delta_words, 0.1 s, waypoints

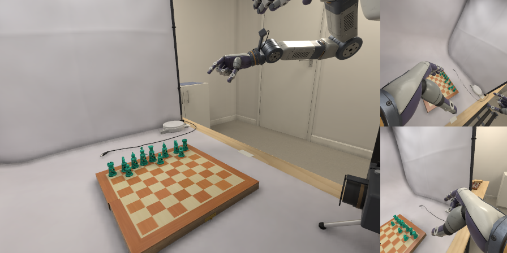R 114 53 793, -67 62 -40, -69 -33 64, 58, tips 15 -4 124, 15 96 125, 6 44 74, -10 40 66, -22 39 60. L 182 -104 415, -27 57 77, 94 0 33, 96, tips 15 12 123, 21 -106 124, 4 -106 125, -13 -107 122, -28 -104 102. Camera 325, -2 31 95, 100 7 0

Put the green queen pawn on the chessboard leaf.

R left 18 down 18 near 26 tipaway 10 ccw 5 tipright 1 close 22t500517500i500484500m500500500r500500500l500500500 L right 0
